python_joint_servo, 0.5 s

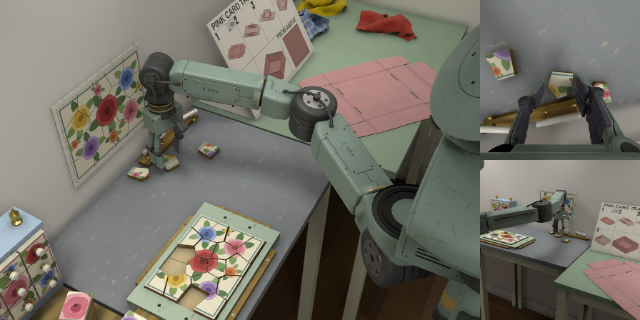R joints 46 98 -87 63 -84 97 -146, 849 -156 38, 0 0 -100, 29 96 0, 56. Torso joints 568. Base. Camera 176 680 976, 36 -65 -67, -88 -48 -1
arm.servo_j([0.801, 1.711, -1.511, 1.103, -1.473, 1.692, -2.540])
arm.gripper.move(0.056)
torso.move(0.568)
base.move(0.000, 0.000, 0.000)

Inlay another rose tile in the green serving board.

arm.servo_j([0.803, 1.696, -1.521, 1.108, -1.482, 1.676, -2.535])
